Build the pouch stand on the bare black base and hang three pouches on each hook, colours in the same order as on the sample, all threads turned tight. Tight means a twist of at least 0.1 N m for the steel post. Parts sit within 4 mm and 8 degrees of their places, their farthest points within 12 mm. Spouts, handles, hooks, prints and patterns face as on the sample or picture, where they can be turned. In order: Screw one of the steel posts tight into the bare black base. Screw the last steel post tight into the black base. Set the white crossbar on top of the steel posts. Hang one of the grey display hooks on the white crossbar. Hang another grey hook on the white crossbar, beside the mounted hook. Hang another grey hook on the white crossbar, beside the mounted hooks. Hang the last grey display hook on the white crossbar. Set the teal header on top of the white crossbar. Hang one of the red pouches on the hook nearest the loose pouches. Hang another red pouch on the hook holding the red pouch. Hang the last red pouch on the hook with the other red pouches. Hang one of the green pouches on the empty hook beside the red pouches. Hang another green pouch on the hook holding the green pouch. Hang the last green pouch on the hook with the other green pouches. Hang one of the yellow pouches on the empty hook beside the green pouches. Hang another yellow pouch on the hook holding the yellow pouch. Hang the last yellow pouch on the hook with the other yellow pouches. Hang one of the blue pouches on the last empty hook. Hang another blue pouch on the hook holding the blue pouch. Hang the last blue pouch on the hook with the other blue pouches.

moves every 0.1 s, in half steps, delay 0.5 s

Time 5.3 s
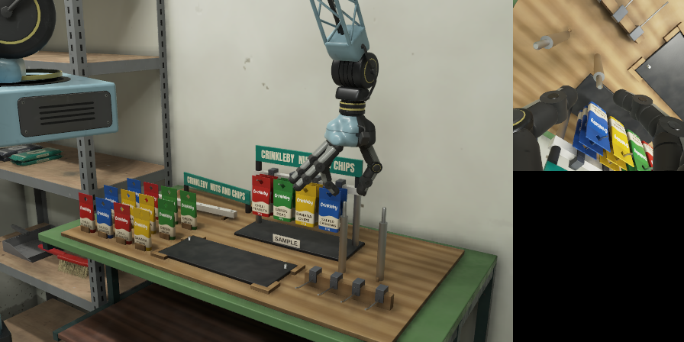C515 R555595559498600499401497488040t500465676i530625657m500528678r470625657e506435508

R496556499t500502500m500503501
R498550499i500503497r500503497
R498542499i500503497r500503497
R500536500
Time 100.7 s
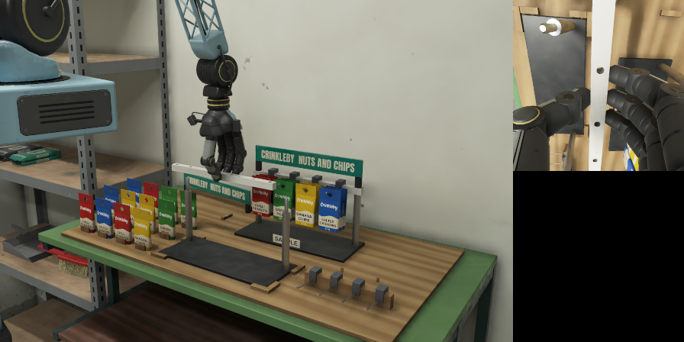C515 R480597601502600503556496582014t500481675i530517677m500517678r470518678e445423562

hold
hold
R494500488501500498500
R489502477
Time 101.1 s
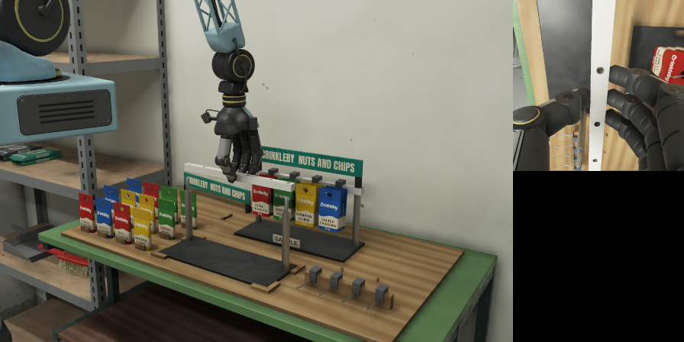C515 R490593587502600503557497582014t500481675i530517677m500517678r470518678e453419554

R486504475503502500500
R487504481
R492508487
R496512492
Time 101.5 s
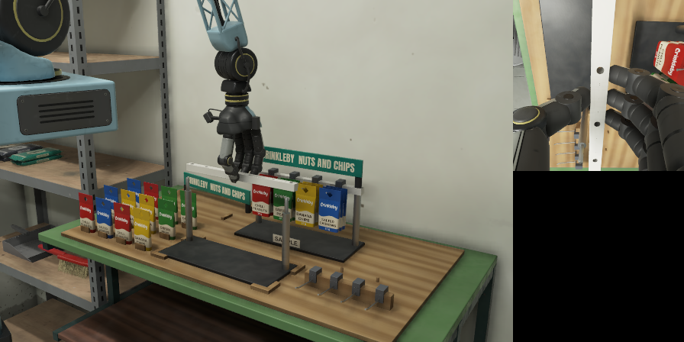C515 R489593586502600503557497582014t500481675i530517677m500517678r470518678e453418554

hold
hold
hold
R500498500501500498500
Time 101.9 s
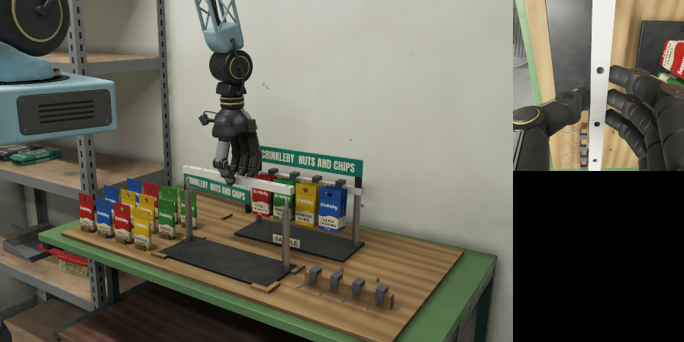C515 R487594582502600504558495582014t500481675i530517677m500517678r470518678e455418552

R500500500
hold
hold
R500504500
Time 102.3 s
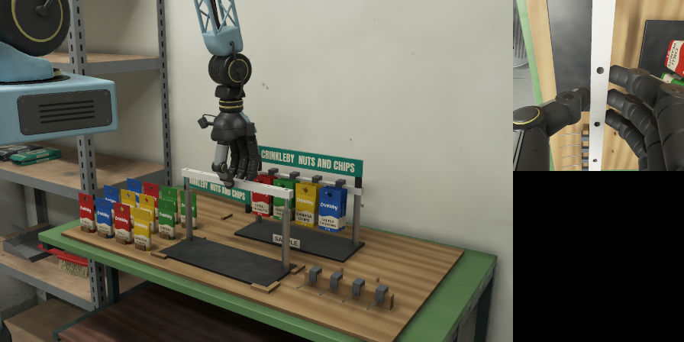C515 R486596581502600504558496581014t500481675i530517677m500517678r470518678e455418552

R500508500
R500510500
R500510500
hold
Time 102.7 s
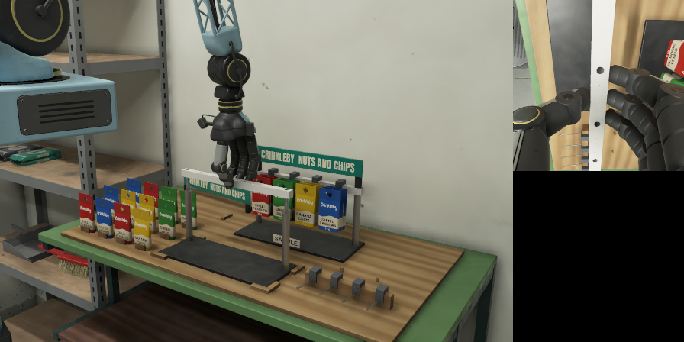C515 R486596581503600504558495581014t500481675i530517677m500517678r470518678e455418552

Rt500516494m500490496r500490496
hold
hold
R500502500
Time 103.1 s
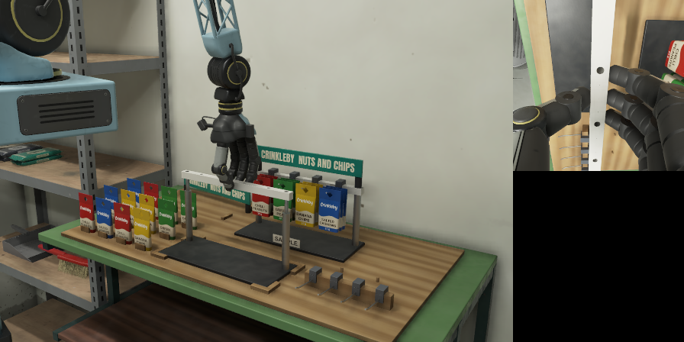C515 R486598581503600504558495581014t500481675i530517677m500517678r470518678e456420553

R500508500
R501510498
R501510498
R500508500
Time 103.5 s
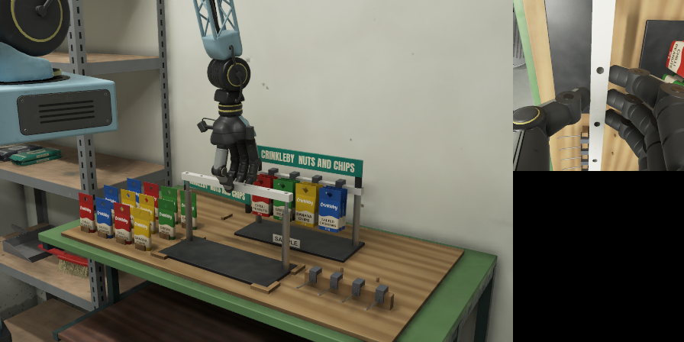C515 R486598581503600504558495581014t500480675i530517677m500517677r470517678e456420553

R498510499
R500510500
R500510500
R500510500
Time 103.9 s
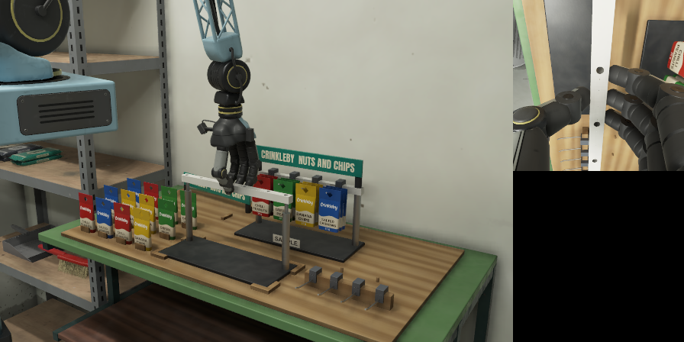C515 R486600581503600504558495581014t500480675i530517677m500517677r470517678e458422554

R500510500
R500510500
R500510500
R500510500
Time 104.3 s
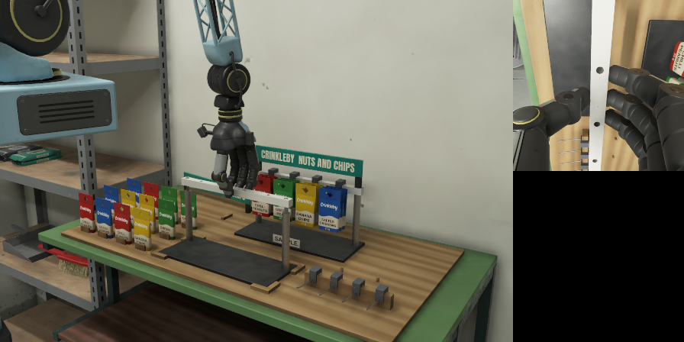C515 R486602581503600504558495581014t500480675i530517677m500517677r470517678e459423555

R500510500
hold
R500498500
R500500500
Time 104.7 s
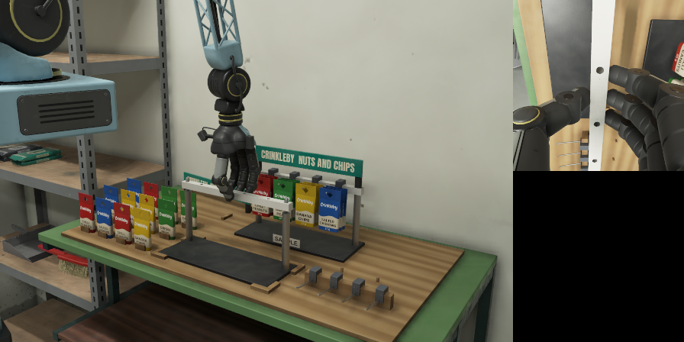C515 R486605581503600504558495581014t500480675i530517677m500517677r470517678e460426556

hold
hold
hold
hold
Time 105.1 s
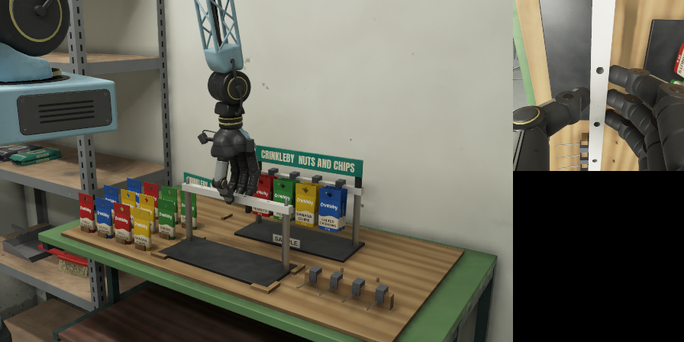C515 R486606581503600504558495581014t500480675i530517677m500517677r470517678e461426556

Rt500515494i500492497m500491497r500492497
Rt500507498i500496499m500496499r500496499
Rt500499500i500501500m500501500r500501500
hold
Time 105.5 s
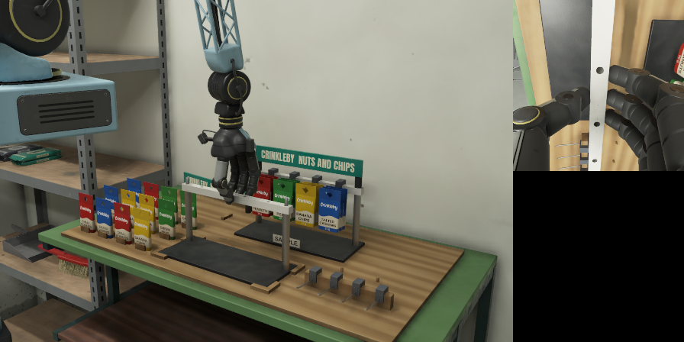C515 R486606581503600504558495581016t500479676i530518678m500518678r470519678e461426556

Rt500499500i500501500
Ri500501500m500501500r500501500
Rt500498500i500502500m500502500r500502500
Rt500494500i500506500m500506500r500506500
Rt500491500i500507500m500507500r500508500
Rt500494500i500506500m500506500r500506500
hold
Ri500502500m500502500
Rr500501500
hold
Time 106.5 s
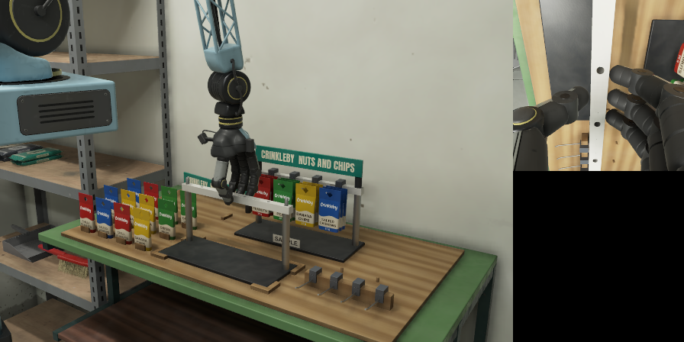C515 R486606581503600504558495581027t500474676i530524678m500524678r470524678e461426556

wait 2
R498472499
R501446498
R503434495
R513442489t500498500i500502500m500502500r500502500
R537464475t500496500i500503500m500503500r500503500
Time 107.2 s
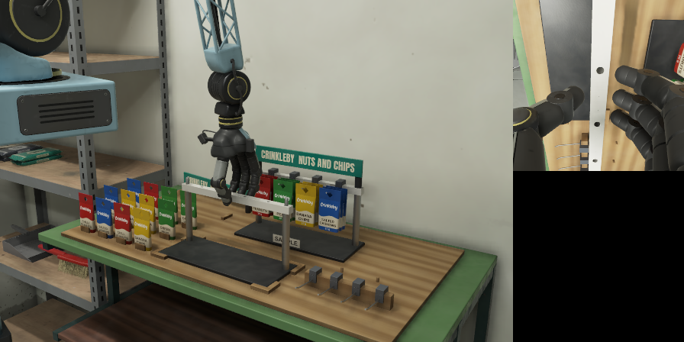C515 R486606581503600504558495581033t500471676i530527678m500527678r470528678e461426556

R563488456i500503500m500503500
R579504444
R585510440
R583512439
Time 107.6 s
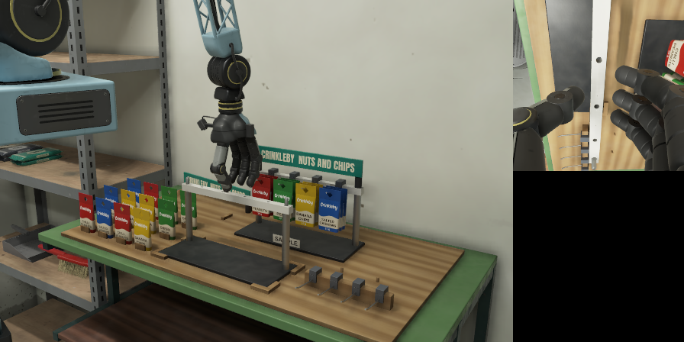C515 R487594580503600505558494581034t500470676i530528678m500528678r470528678e456417551

R583512439
R584514437501498498500
R584516437
R579526438
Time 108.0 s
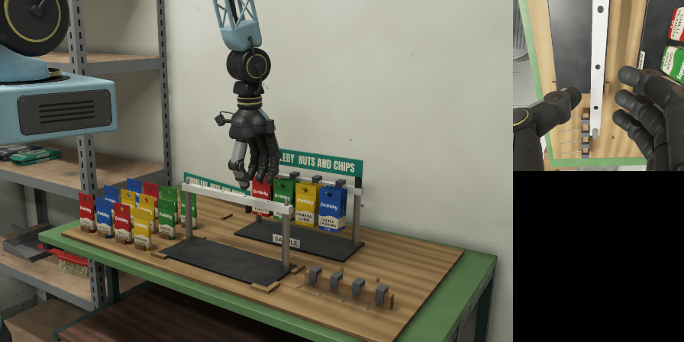C515 R505594568503600504558495582040t500467676i530530678m500531678r470530678e467417542

R572538441
R556560446
R538578453501500498500
R521592461
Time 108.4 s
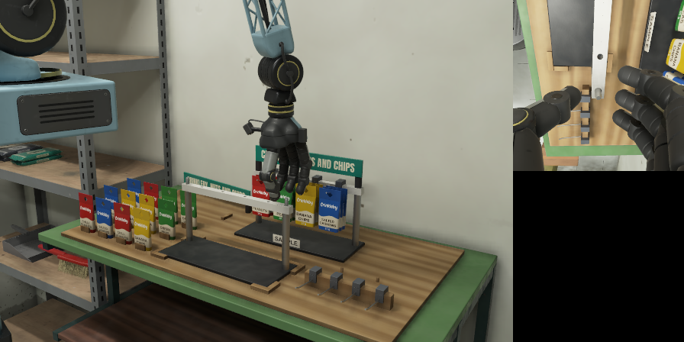C515 R521596556503600505557494582040t500467676i530530678m500531678r470530678e482420531

R509594467
R502584480
R500568490
R499538494501500498500
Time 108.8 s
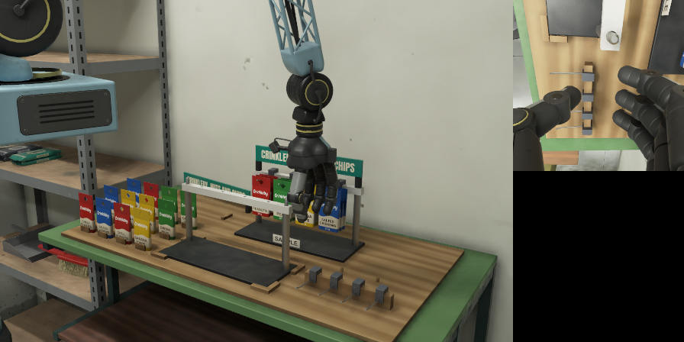C515 R533609544503600505557494582041t500467676i530531678m500531678r470530678e496431524

hold
hold
R499500502
R499504502
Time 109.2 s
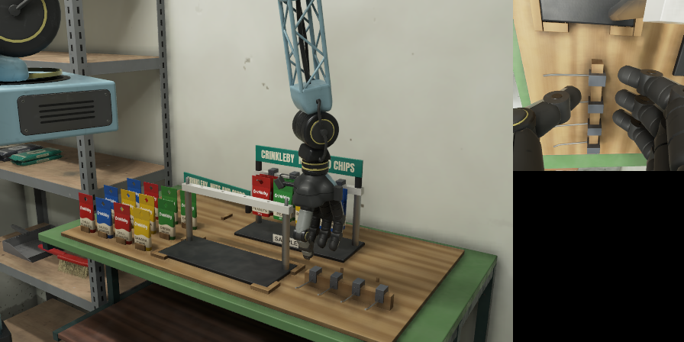C515 R535627539503600505557494582041t500467676i530531678m500531678r470530678e506446522

R500514503500504500500
R500522503500508500500
R500528503500508500500
R500528500
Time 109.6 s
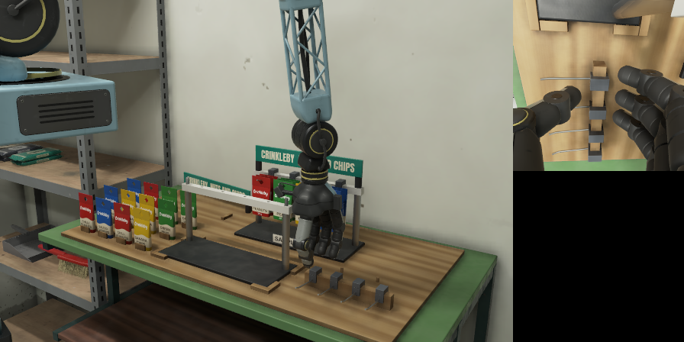C515 R535629539504600505557493582041t500467676i530531678m500531678r470530678e507448522

R498526499
R500522500
R500514500
hold
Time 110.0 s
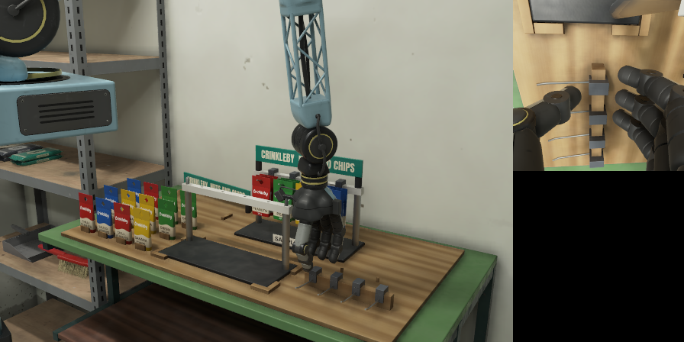C515 R535633540504600505560493579041t500467676i530531678m500531678r470530678e508452523

hold
Rt500501500i500499500m500499500r500498500
R500500500t500505500i500495500m500495500r500495500
Rt500508500i500492500m500492500r500492500
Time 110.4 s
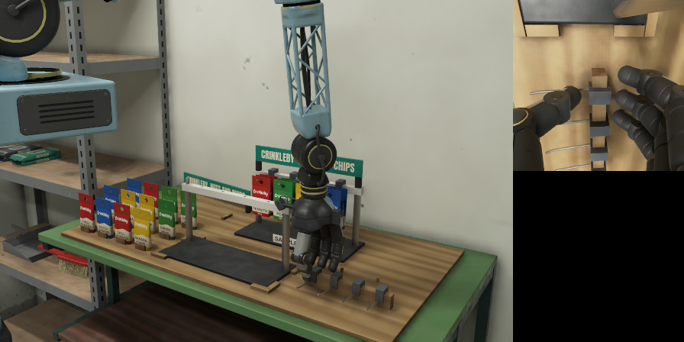C515 R535638540504600505561493579041t500467676i530531678m500531678r470530678e510456523

Rt500511500i500490500m500489500r500490500
Rt500503500i500499500m500499500r500498500
Rt500505498i500499499m500498499r500498499
Rt500507497i500498499m500496498r500498499
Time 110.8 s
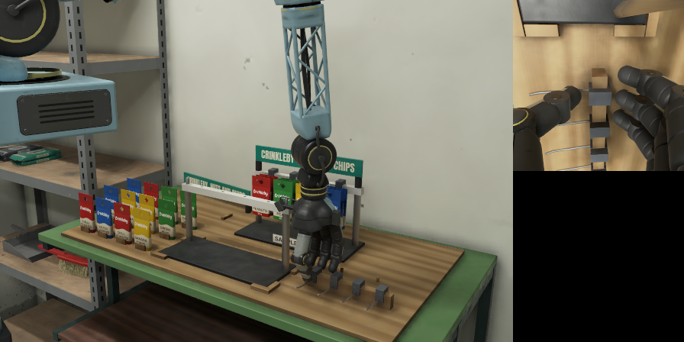C515 R535637540504600505561493579038t500468676i530529678m500529678r470529678e510456523

Rt500508496m500495498r500496498
Rt500509497i500495499m500493498r500495499
Rt500507498m500492498
Rm500491498
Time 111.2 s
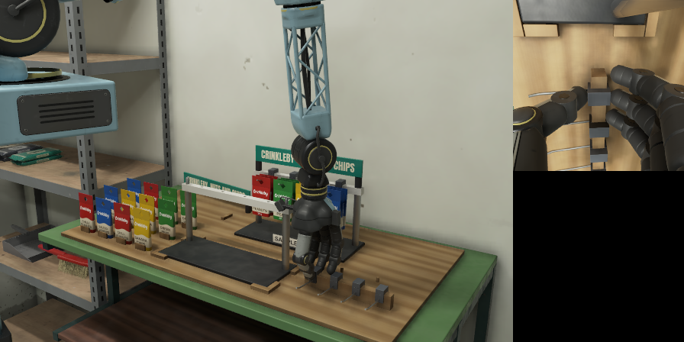C515 R535637540504600505561493579026t500475676i530523678m500525678r470522678e510456523

Ri500498500m500490498
Rr500499500
R500496500t500506499m500489497
R500474500i500499500r500499500
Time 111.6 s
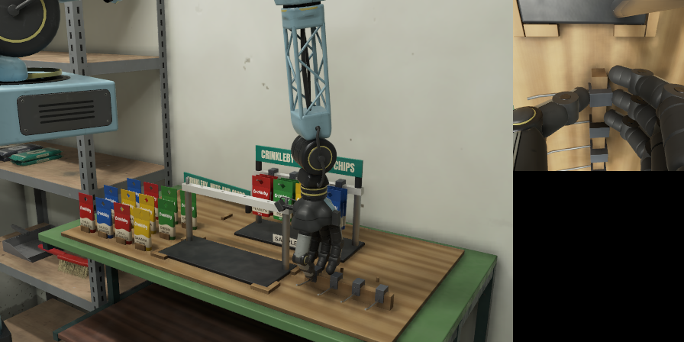C515 R535637540504600505561493579023t500479674i530519677m500525678r470517676e510456523

R497448498t500507498m500489497r500499500
R485430494t500508498i500498500r500498500
R473422490m500488497
R465414487
R458410487
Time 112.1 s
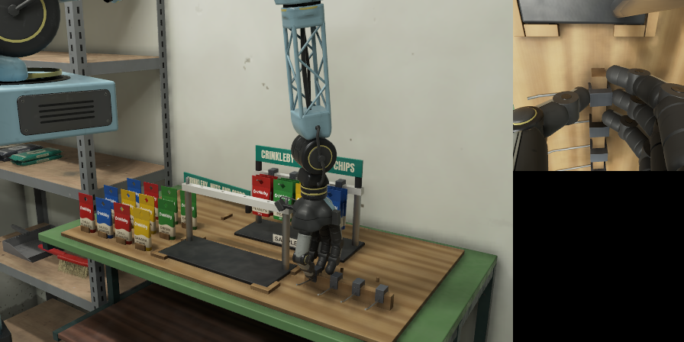C515 R535635540504600505561493579023t500479675i530517677m500525679r470516676e509454523

R451408490500498503500t500508497m500487496
R445412498
R438424518
R431440539
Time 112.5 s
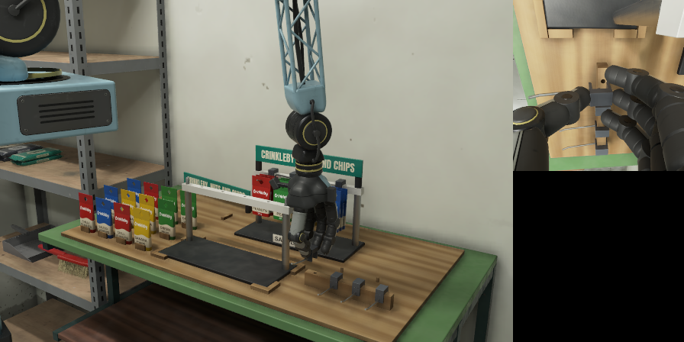C515 R530619538505600505561493579023t500479675i530515677m500525679r470514676e503438520

R425462560499498502500
R427480571
R431490576500498500500
R431494579e428494574
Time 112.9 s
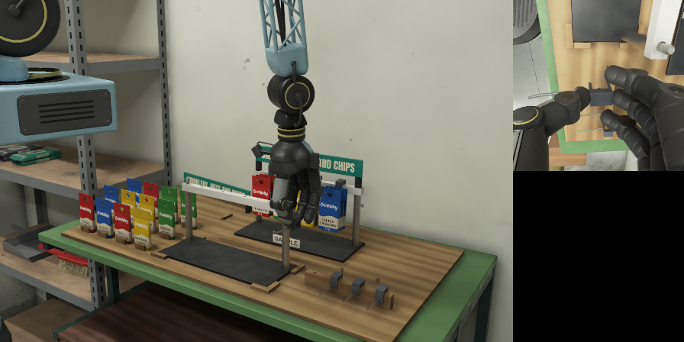C515 R518600538504600506560492580023t500479675i530515677m500525679r470514676e491420518

R429494579e425498574
R429494582e428498564
R432494579500498500500e427500558
R433494577e424502554
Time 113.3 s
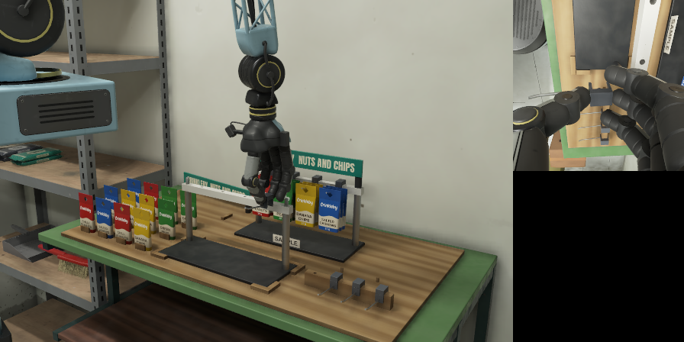C515 R502594552504600506559493580023t500479675i530515677m500525679r470514676e477414530

R431494579e422502550
R429494579500498500500e421504549
R430494578e419506545
R434496576e424508541
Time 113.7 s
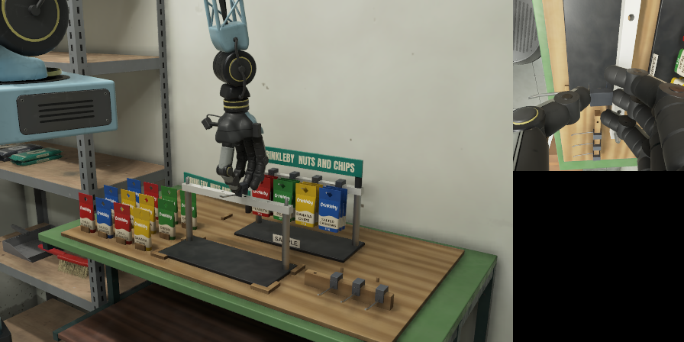C515 R487593569504600506558493581023t500479675i530515677m500525679r470514676e460413544

R447508560e443516535
R463516545t500508498i500499500m500486496r500499500e466520530
R482514522e487514515
Re499504504
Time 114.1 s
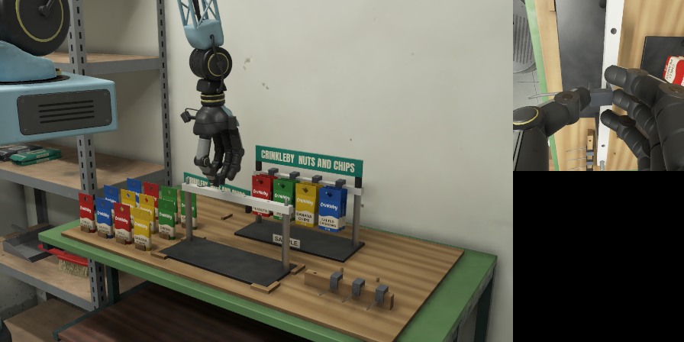C515 R472592587504600506558493581023t500479675i530515677m500525679r470514676e443414555

hold
Rt500507498m500488497
R498502499t500505498i500501500r500501500
R498508499502500497500t500504499m500489497
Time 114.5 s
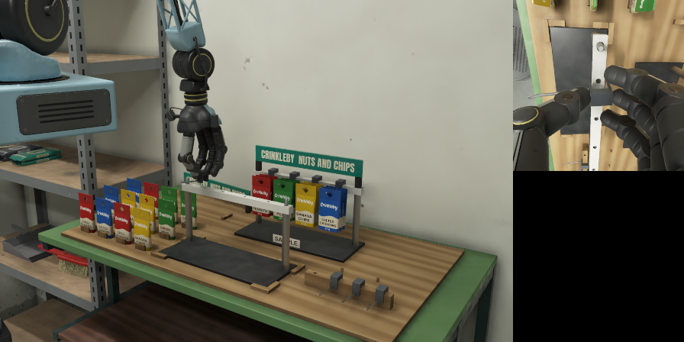C515 R464594597504600506558493581023t500479675i530514676m500525679r470513676e433418562

R498514496505502496500i500502501r500502501
R498516496t500504499
R501514498501500498500
R500508500m500490497
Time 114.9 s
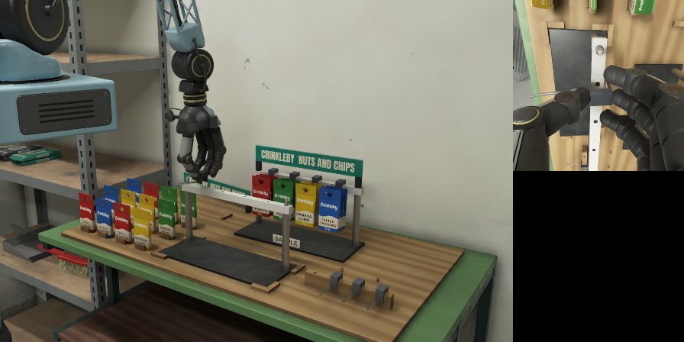C515 R463594597504600506558493581023t500479676i530514676m500525679r470513676e434418562

Rt500504499i500501500m500491497r500501500
Rt500503499m500492498
hold
Ri500501500r500501500
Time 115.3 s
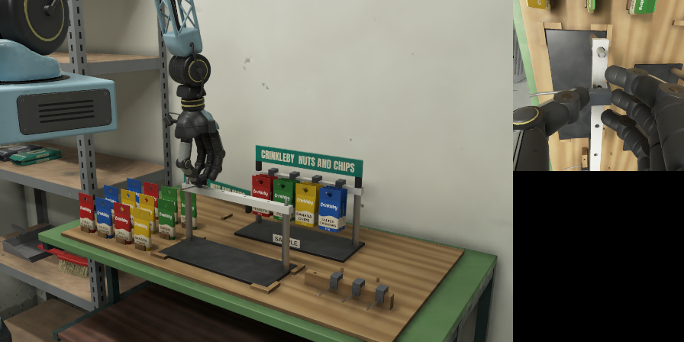C515 R463597596506600508558490581023t500478676i530516677m500524679r470515677e436419562

hold
R500502500t500505498m500491497
R500506500t500506498i500499500r500499500
R500510500t500507498
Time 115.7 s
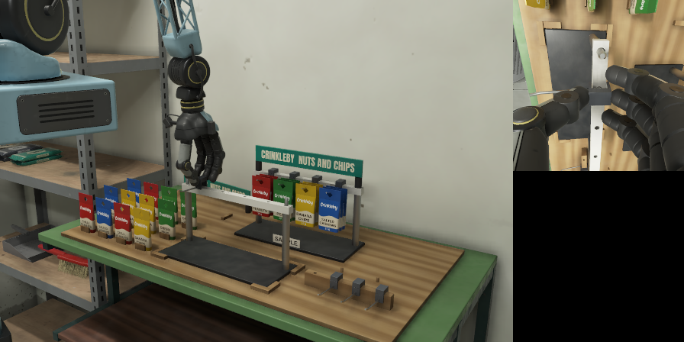C515 R463598596506599508558490581024t500477676i530517677m500524679r470516677e436420563

R500510500m500490497
R500510500
R500510500m500491498
R498510499t500506498
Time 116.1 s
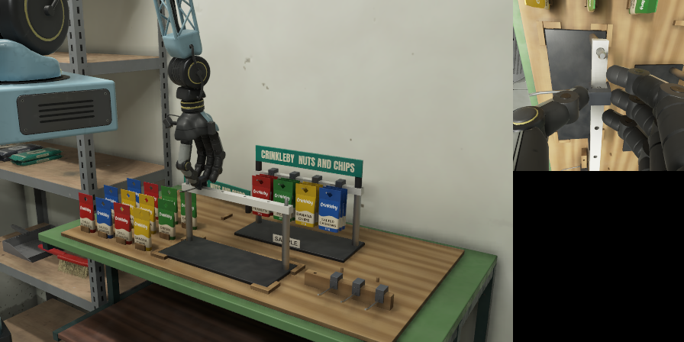C515 R463598596506599508558490581023t500477676i530517677m500524679r470516677e436420563

R498510499t500505498
R501508498i500501500m500491497
R501504498t500504499m500492497r500501500
R500500500
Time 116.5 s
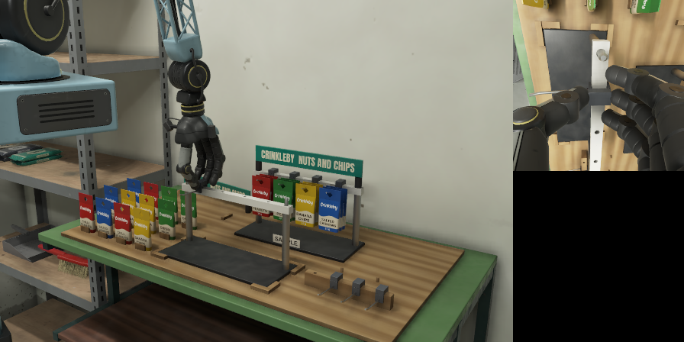C515 R463601596506599508558490581023t500477676i530516677m500524679r470515677e437422564

hold
Rm500491498
hold
hold
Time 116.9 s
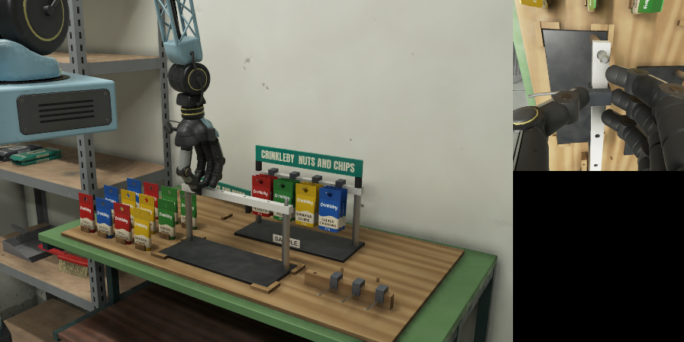C515 R463602596506599508558490581023t500478676i530517677m500524679r470515677e438423565

hold
Rt500503499m500495499
R501500498t500501500m500499500
Rt500499500m500501500
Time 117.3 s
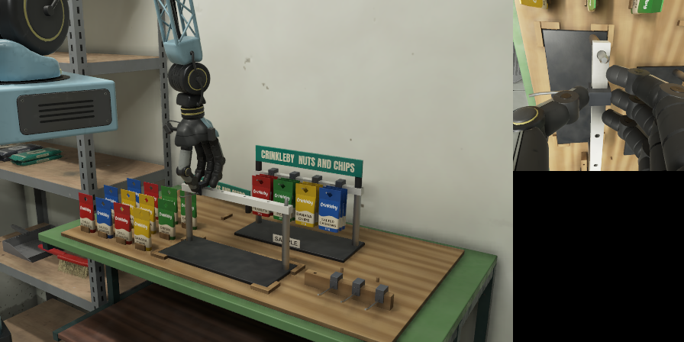C515 R463602596506599508558490581023t500477676i530517677m500524679r470516677e438423565

Ri500501500r500501500
Rt500498500i500502500m500501499r500502500
Rt500498500i500503500r500503500
Rt500495500i500505500m500504500r500505500
Rt500493500i500509501m500506500r500510501
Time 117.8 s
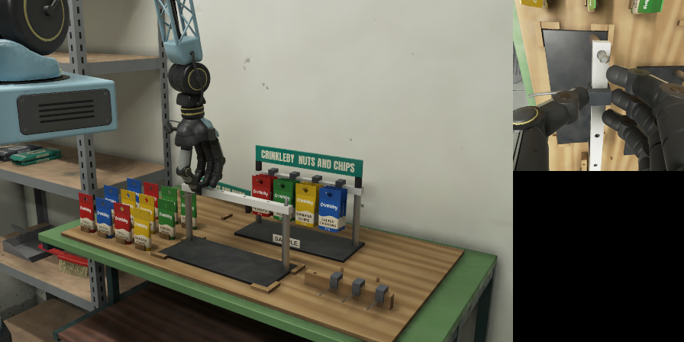C515 R463602596506599508558490581025t500477676i530517677m500525680r470516677e438423564

Rt500492500i500511501m500507500r500511501
Rm500503499r500509500
Ri500505500r500505500
hold
Rm500499500
